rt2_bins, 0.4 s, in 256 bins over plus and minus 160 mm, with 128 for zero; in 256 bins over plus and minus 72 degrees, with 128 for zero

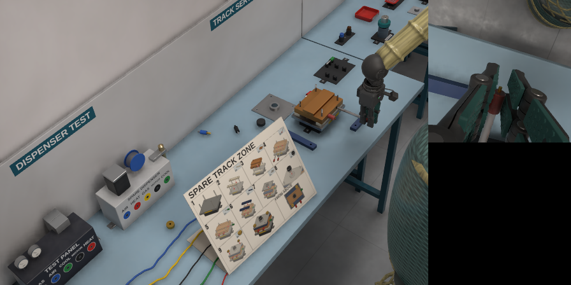R 519 -248 86, 0 -1 -100, -18 98 -1, 14. Base. Camera -333 953 1440, 60 -38 -70, -62 -78 -11

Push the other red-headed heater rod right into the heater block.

0 135 129 128 128 128 128 254 128 128 128
